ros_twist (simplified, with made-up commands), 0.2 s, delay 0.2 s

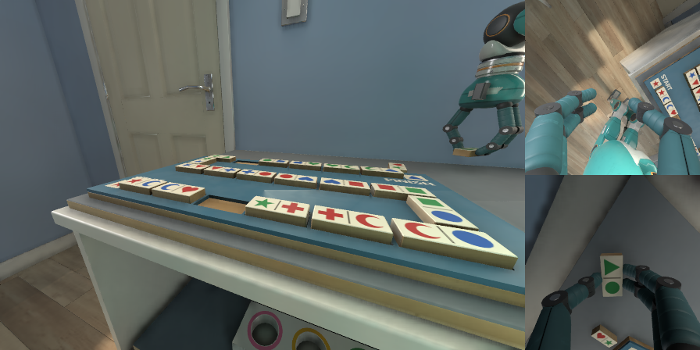R 635 -435 67, -1 -1 -100, -92 -40 1, 25, tips 0 -22 145, 12 20 146, -12 20 147. L 345 391 217, 0 1 -100, 60 -80 -1, 45, tips 0 31 145, 12 -30 147, -12 -30 147. Base. Head 6 17. Camera 180 9 126, 95 10 -30, 10 -99 0

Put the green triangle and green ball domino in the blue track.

right_twist: {linear: {x: -0.024, y: 0.266, z: 0.001}, angular: {x: 0.03, y: -0.01, z: 1.27}}
right_gripper: {position: 0.010}
right_thumb: {thumb_x: 0.000, thumb_y: 0.000, thumb_z: 0.000}
right_index: {index_x: 0.000, index_y: 0.000, index_z: 0.000}
right_middle: {middle_x: 0.000, middle_y: 0.000, middle_z: 0.000}
left_twist: {linear: {x: 0.000, y: 0.000, z: 0.000}, angular: {x: 0.00, y: 0.00, z: 0.00}}
left_gripper: {position: 0.045}
left_thumb: {thumb_x: 0.000, thumb_y: 0.000, thumb_z: 0.000}
left_index: {index_x: 0.000, index_y: 0.000, index_z: 0.000}
left_middle: {middle_x: 0.000, middle_y: 0.000, middle_z: 0.000}
cmd_vel: {linear: {x: 0.000, y: 0.000}, angular: {z: 0.00}}
head: {pan: 0.00, tilt: 0.00}
